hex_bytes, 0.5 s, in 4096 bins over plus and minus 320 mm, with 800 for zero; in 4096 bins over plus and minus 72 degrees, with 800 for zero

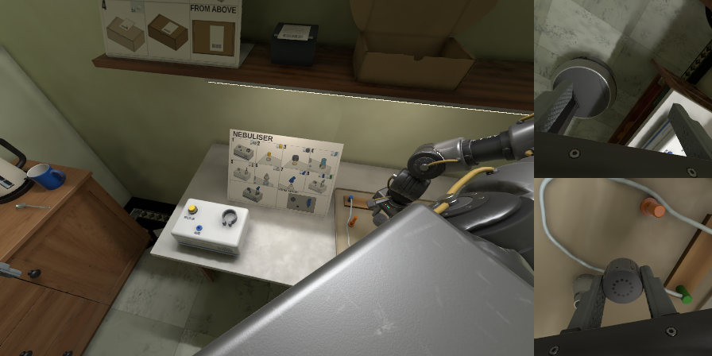R 404 660 362, 5 100 3, -41 0 91, 40. L -493 429 57, 0 100 0, -10 0 99, 110. Base. Head -31 50. Camera 750, 0 77 64, 100 0 0

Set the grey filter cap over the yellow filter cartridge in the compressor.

92D89F7A776C747362BA8800800800800800800000800800800800800
